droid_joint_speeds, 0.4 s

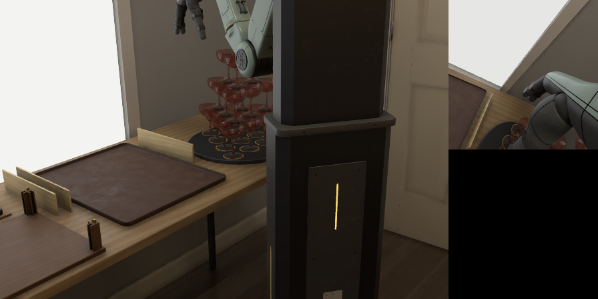R joints -16 22 123 3 -108 -3, 586 182 1219, 1 0 -100, 93 37 1, 115, tips 19 -13 148, 31 126 149, 8 126 150, -13 48 80. Torso joints 839. Camera -1223 453 1509, 92 -19 -35, -21 -98 -3

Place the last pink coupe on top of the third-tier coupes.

[-0.10, -0.21, 0.05, -0.06, 0.16, 0.05, 0.00, 0.000, 0.000, 0.000, 0.000, 0.000, 0.000, 0.000, 0.000, 0.000, 0.000, 0.000, 0.000, 0.000]
